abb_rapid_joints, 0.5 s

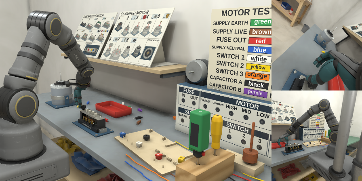R joints -16 23 16 108 43 30 -80, 412 297 88, 0 0 -100, 26 96 0, 37, tips 15 12 105, 20 62 105, 5 62 105. Torso joints 502. Base. Camera -135 -810 442, 61 76 -23, 78 -63 0
MoveAbsJ [-15.9,22.8,15.6,108.4,42.9,29.6,-79.8], vmax, fine, tool0;
g_MoveTo 36.9;
Set_thumb [15.1,12.2,105.1];
Set_index [19.7,61.7,105.3];
Set_middle [5.2,61.9,105.2];
Set_torso [501.8];
Set_base [0.0,0.0,0.0];

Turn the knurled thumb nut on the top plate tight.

MoveAbsJ [-15.9,25.6,12.4,103.7,42.9,32.9,-81.5], vmax, fine, tool0;
g_MoveTo 28.3;
Set_thumb [9.7,20.7,103.7];
Set_index [19.6,61.8,105.3];
Set_middle [4.8,62.1,105.1];
Set_base [0.0,0.2,0.0];
